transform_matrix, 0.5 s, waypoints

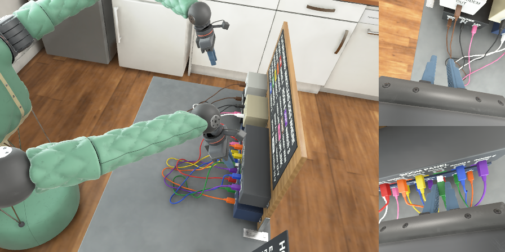R 1028 -45 143, 51 3 -86, 5 -100 0, 14. L 887 416 214, 39 2 -92, 6 -100 0, 22. Camera 960 -644 902, -9 68 -72, 97 22 8
right matrix: 0.861 0.052 0.506 1.028 0.043 -0.999 0.028 -0.045 0.506 -0.002 -0.862 0.143; gripper: 0.014
left matrix: 0.918 0.059 0.391 0.887 0.055 -0.998 0.022 0.416 0.392 0.002 -0.920 0.214; gripper: 0.022

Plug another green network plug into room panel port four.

right matrix: 0.866 0.060 0.497 1.032 0.050 -0.998 0.033 -0.044 0.498 -0.004 -0.867 0.141; gripper: 0.000
left matrix: 0.918 0.058 0.392 0.887 0.054 -0.998 0.021 0.416 0.393 0.001 -0.920 0.213
